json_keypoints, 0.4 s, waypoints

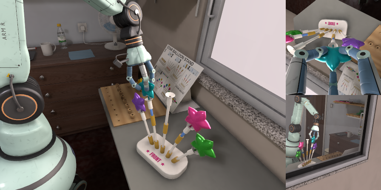R 315 -198 305, -2 -35 -94, 60 74 -30, 33, tips 0 -24 145, 20 12 145, -23 13 147. Base. Camera -148 -546 652, 66 51 -56, 62 -78 3
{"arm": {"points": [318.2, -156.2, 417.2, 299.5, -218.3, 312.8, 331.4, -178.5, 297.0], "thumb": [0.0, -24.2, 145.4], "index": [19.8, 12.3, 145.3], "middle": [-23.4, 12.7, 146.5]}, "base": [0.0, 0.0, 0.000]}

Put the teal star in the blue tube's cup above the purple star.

{"arm": {"points": [317.8, -157.1, 413.9, 303.7, -213.6, 307.3, 326.6, -185.2, 296.0], "thumb": [-0.5, -17.9, 143.3], "index": [11.6, 12.2, 142.6], "middle": [-7.6, 3.3, 139.2]}, "base": [-0.1, 0.0, 0.000]}
